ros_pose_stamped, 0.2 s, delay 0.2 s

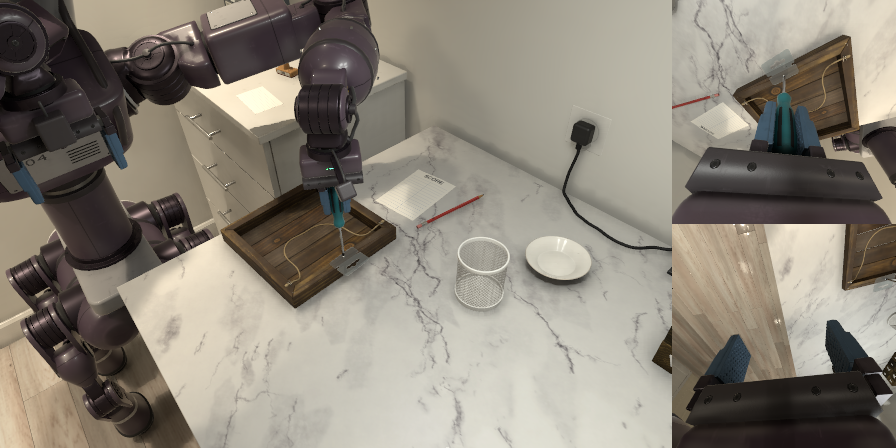R 582 13 360, 0 0 -100, 0 100 0, 94. L 649 347 166, 0 0 -100, -54 -84 0, 22. Camera 1215 3 694, -65 39 -66, 58 81 -10
right_pose: {position: {x: 0.5819, y: 0.0135, z: 0.3602}, orientation: {x: 0.000, y: 1.000, z: 0.000, w: 0.000}}
right_gripper: {position: 0.0940}
left_pose: {position: {x: 0.6487, y: 0.3471, z: 0.1657}, orientation: {x: -0.959, y: 0.283, z: -0.001, w: 0.001}}
left_gripper: {position: 0.0220}

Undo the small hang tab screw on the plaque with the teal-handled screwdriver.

right_pose: {position: {x: 0.5822, y: 0.0135, z: 0.3598}, orientation: {x: 0.000, y: 1.000, z: 0.000, w: 0.000}}
left_pose: {position: {x: 0.6493, y: 0.3471, z: 0.1620}, orientation: {x: -0.957, y: 0.289, z: -0.002, w: 0.001}}
left_gripper: {position: 0.0000}
